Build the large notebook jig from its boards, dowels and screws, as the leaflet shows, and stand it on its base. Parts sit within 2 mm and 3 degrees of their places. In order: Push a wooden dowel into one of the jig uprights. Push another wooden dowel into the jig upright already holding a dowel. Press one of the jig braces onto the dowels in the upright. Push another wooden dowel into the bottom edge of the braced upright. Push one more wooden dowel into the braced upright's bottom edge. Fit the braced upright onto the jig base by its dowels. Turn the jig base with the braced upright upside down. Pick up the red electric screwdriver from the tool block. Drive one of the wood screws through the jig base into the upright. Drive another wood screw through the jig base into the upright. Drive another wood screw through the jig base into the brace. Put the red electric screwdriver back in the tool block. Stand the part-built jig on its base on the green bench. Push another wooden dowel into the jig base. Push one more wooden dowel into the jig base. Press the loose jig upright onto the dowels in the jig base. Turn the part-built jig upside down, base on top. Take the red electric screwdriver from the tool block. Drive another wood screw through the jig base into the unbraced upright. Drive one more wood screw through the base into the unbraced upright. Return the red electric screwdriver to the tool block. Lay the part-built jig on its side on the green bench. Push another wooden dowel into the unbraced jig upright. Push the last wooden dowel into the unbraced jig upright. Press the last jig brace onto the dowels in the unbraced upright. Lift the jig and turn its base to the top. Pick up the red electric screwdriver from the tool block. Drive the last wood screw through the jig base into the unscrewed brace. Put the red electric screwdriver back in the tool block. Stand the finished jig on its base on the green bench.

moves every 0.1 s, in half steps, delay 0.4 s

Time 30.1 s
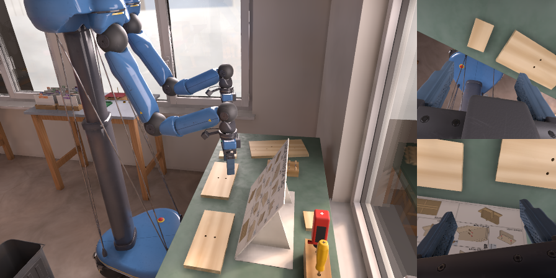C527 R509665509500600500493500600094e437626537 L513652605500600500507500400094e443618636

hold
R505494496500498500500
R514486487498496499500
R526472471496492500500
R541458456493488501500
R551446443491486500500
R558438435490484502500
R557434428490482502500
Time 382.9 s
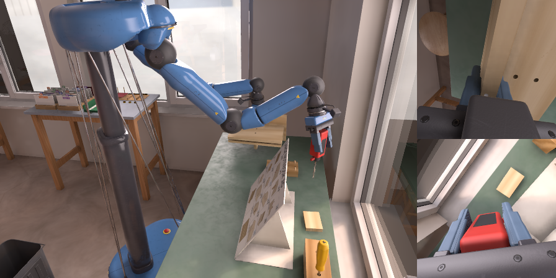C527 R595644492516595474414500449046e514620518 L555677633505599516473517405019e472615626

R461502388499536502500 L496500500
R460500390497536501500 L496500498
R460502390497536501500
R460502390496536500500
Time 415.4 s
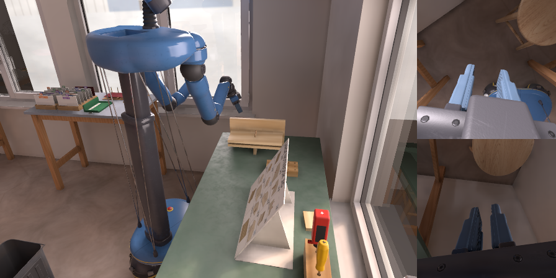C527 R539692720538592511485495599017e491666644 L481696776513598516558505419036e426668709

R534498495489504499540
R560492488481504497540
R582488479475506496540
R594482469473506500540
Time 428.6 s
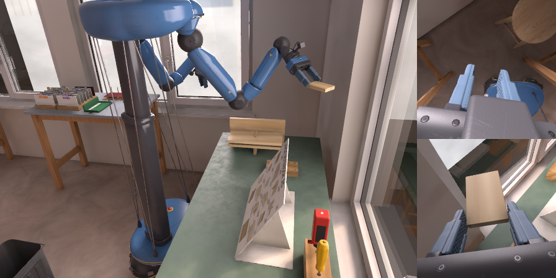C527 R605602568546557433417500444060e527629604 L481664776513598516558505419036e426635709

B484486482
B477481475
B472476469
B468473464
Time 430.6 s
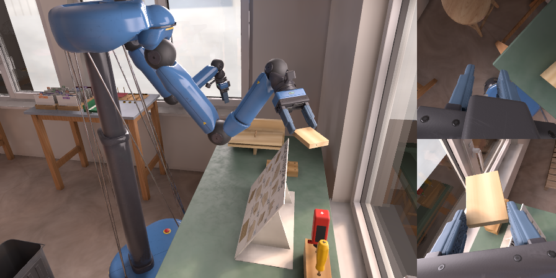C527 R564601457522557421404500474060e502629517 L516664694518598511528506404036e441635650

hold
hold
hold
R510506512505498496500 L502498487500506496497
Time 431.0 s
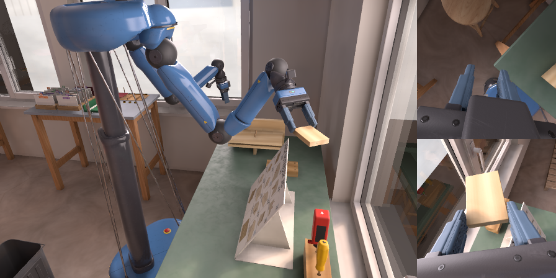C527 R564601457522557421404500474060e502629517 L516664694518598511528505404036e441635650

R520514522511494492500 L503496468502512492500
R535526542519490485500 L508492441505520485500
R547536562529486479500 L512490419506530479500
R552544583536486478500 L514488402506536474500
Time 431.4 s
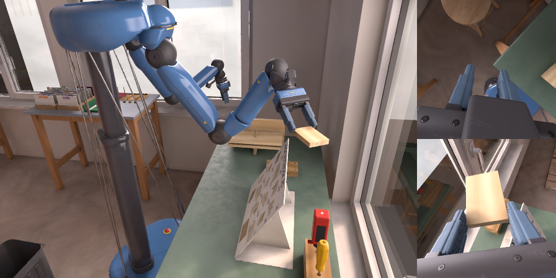C527 R564601458522558421404501473060e502629517 L516664694518598511528505404036e441636649

R551546598541486476500 L515488391507540470500
R543548605545488478500 L515488387506542467500
R532546608549490483500 L515486387507542470500
R521544612552494486500 L513484386507542470500
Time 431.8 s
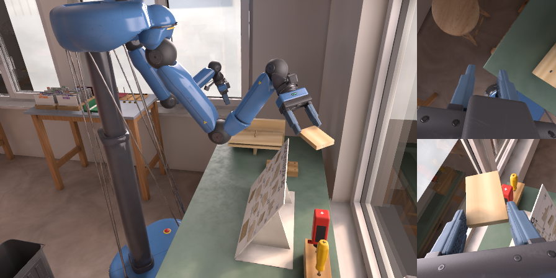C527 R573608469536567435407518467060e502630520 L518662680533594510511507401033e432641640

R513544615553496489500 L514484384507542470500
R504544615554498491500 L514486384507542470500
R495540614554500496500 L513486383507542468500
R487538610554502500500 L512484385507542468500
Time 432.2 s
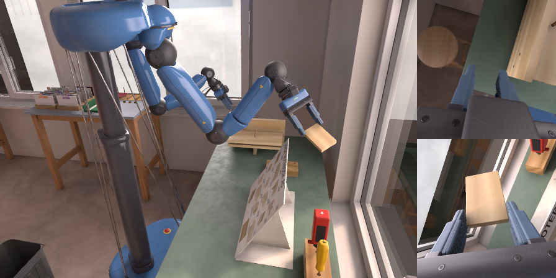C527 R582619493551578464414542471060e499633523 L522659654556583501481514403033e418645632

R482536601550504503500 L512484385507542470500
R479530590545504505500 L510486393506538471500
R478526579541504507500 L508488405504534475500
R476524573538504508500 L506492431503526481500
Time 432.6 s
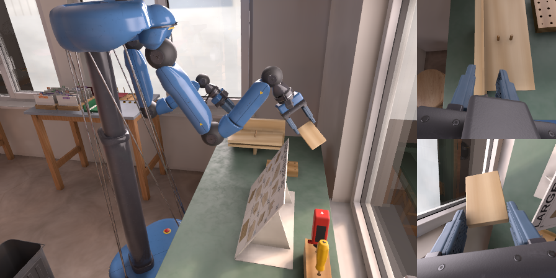C527 R582629518554584497416554491060e493636526 L525656628571568485456527414033e408646628

R473526574537504510500 L503496459501516489500
R467528582543506513500 L501498480500508496500
R459530589549508518500
R450532594553508523500
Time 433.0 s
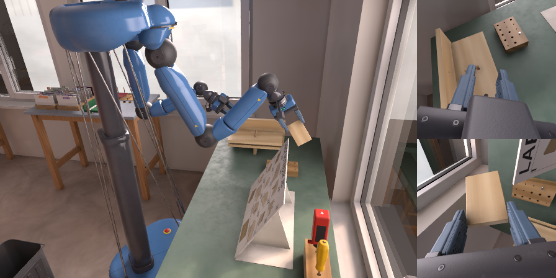C527 R577636537551583524414549512060e486639528 L527653606577554467442541430033e405646628

R446534593555508528500
R441536589555510533500
R439534584554510534500
R439532576551508537500
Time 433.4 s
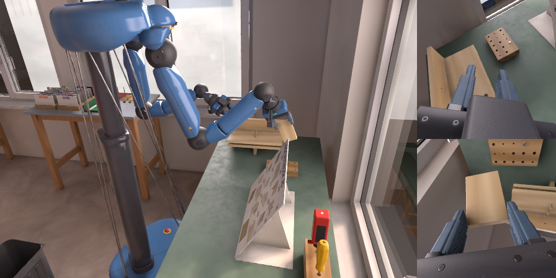C527 R569642556543576549410531530060e476642530 L527652602577552464440544433033e405646628

R438532569549508541500
R443528559545508539500
R451524547538506535500
R466518532528504525500
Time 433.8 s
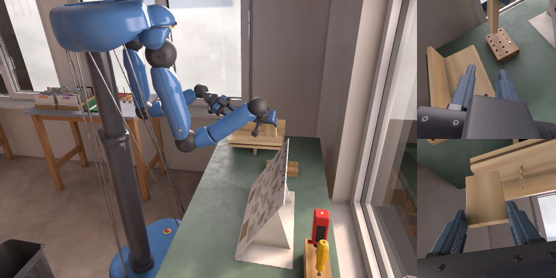C527 R556650576530560575410492542060e463645531 L527652602577552464440544433033e405646628

R477512518517502515500
R489504508509500509500
hold
hold
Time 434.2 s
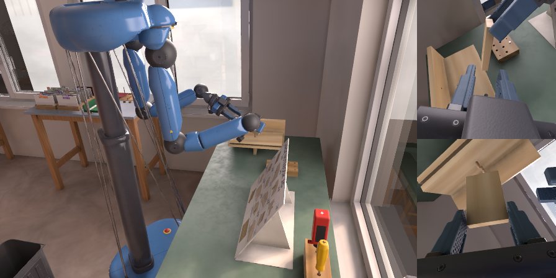C527 R544656588520541589420454539060e453646531 L527652602577552464440544433033e405646628

hold
L504504497
L513508493501498498500
L522512489
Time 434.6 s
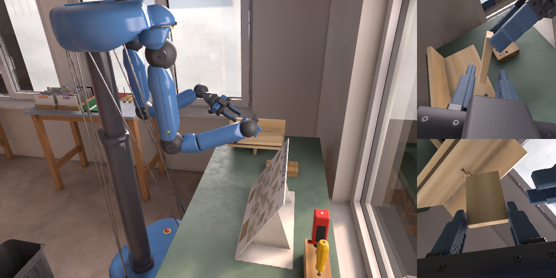C527 R542657589518536591423448536060e452646531 L527652602577552464440544433033e405646628

L528516485502498501500
L533520483
L535522484
L532522485501500498500
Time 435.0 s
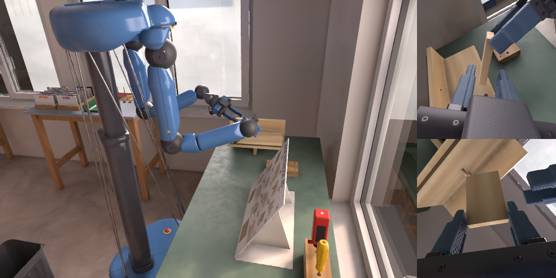C527 R542657589518537591423448536060e453646531 L530654601578551465441544433033e407646628

L527518487
L519512489
L512508495
L505502498
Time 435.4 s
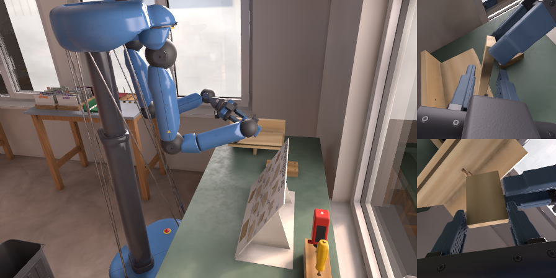C527 R542657589518537591423448536060e453646531 L538659597578552465441545433033e414645627

hold
L500500500500500500467
hold
hold
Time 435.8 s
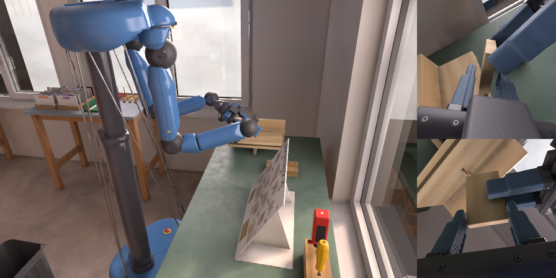C527 R542657589518537591423448536060e453646531 L541661596578552466441545433033e417645626

hold
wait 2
R500500500500502500500
hold
hold
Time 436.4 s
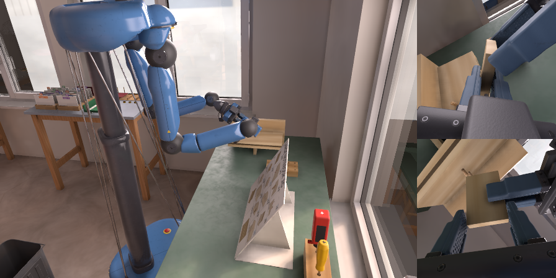C527 R542657589518536591422448536060e452646531 L541661596578552465441545433014e417645626

hold
R500500500499502502520
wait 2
R500498500500500500500
hold
R500500500 L498498499
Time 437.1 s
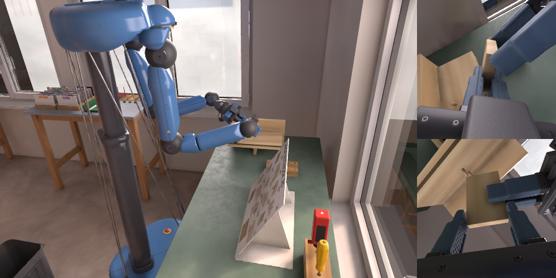C527 R542657589518536591423448536060e452646531 L541661596578552465440544433014e417645626

hold
hold
hold
R497496492 L503500504504504505500
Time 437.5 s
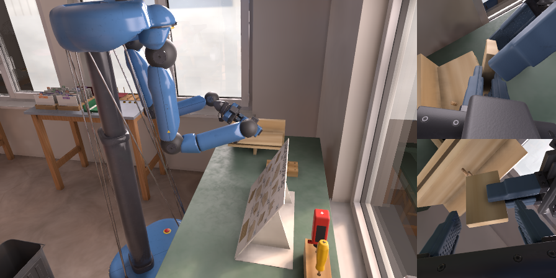C527 R542657589518536591422448536080e452646531 L541661596578552466441545433014e417645626

R496492482 L505500507511510510500
R492486467 L508500511519518516500
R490482454498500499460 L511502517527524523500
R486486448490502497460 L513502522535530529500
R483494449480502494460 L516502526540532532500
R479504458465502489500 L515500528539534533500
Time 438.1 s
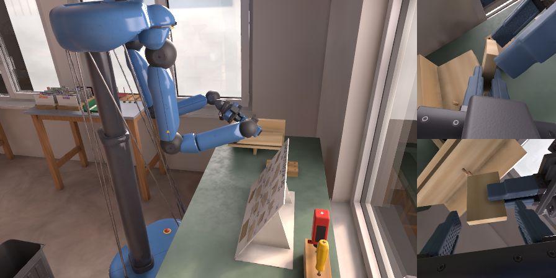C527 R542656586518536591423448536080e451646531 L541661597574558464435545439014e422644626

R473514464452502484460 L514498530539534533500
R472522468444502483460 L514498530539534533500
R472526468440504481460 L513496531539534533500
R471524465438504480500 L513496531540534532500
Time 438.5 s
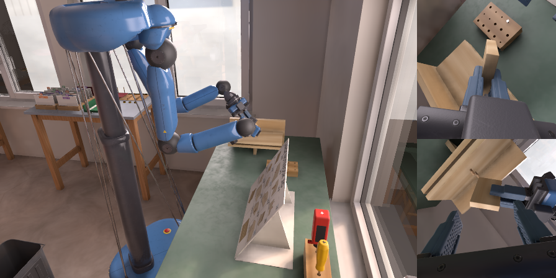C527 R538654575521546586421456543063e448645531 L545662602550581469414541469014e442638625

R472522463438504480500 L514498530536532530500
R474518467442504482500 L512504529530526524500
R478514469448504483500 L510512525522518518500
R483510476462502487500 L508522520513510509500
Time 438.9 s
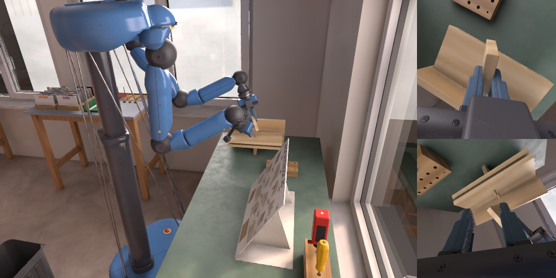C527 R532659568532574559419489557032e438644530 L548662609520597486402521503014e462626623

R491506487477502493500 L505524516507506504500
R496502494488502496500 L502520510
L502512505
L501506503
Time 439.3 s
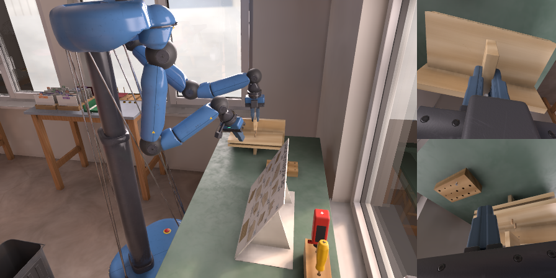C527 R527662560545586525421525556000e430642523 L550664615502600504403501523014e471617621

hold
hold
hold
L499500502
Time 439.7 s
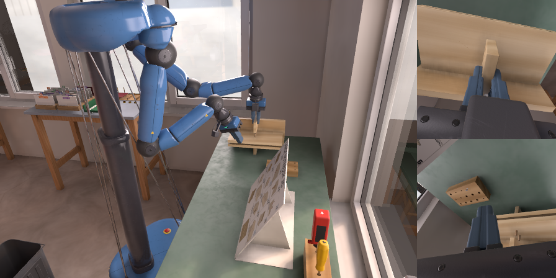C527 R526663559547587517422531555000e430642522 L551668617501600506403500525014e471617621

L499504502
L500506504
L500508504498500499500
L500508504
L500508504
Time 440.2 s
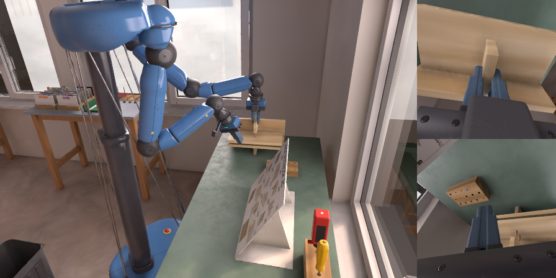C527 R526663559547587518422531555000e430642522 L551668617501600506403500525014e471617621

L501508503500498500500
L499510502
L499508502
L499508502
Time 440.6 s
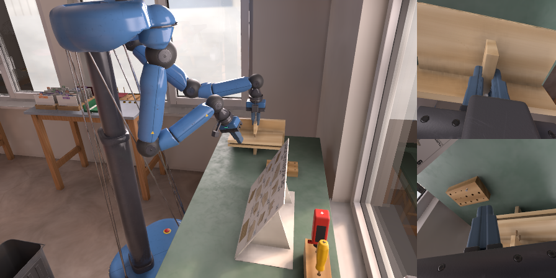C527 R526663559547587518422531555000e430642522 L551670618502600505403500525014e471617622

L500510500
L500510500
L500512500
L500516500
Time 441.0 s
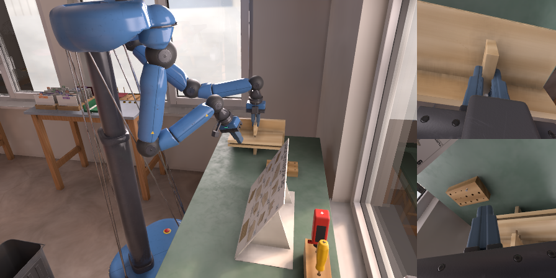C527 R526663559547587518422531555000e430642522 L551672619501600505403500524014e470618622

L500500500500500500500
hold
L501498498
hold
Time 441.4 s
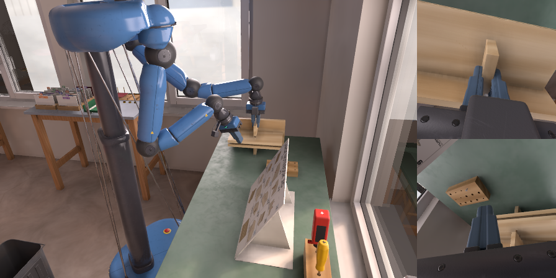C527 R526662559547587518422531555000e430642522 L551673619502600506403500524014e471617622

hold
hold
L499502497
L499508497
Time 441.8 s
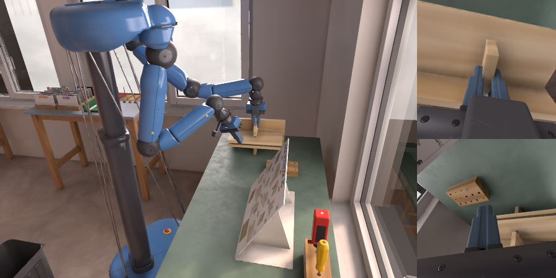C527 R526663559547587518422531555000e430642522 L551673619501600506403500524014e471617622

L498516499
L500524500
L500530500
L500536500
L500542500
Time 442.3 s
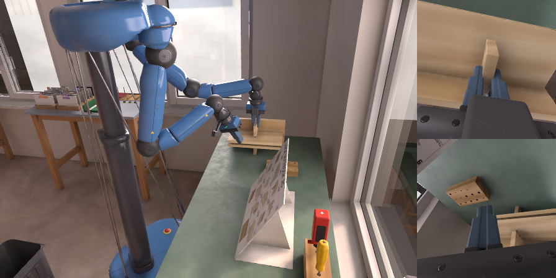C527 R526662559547587518422531555000e430642522 L551673619502600506403500524014e471617622

L500546500
L499546502
hold
hold
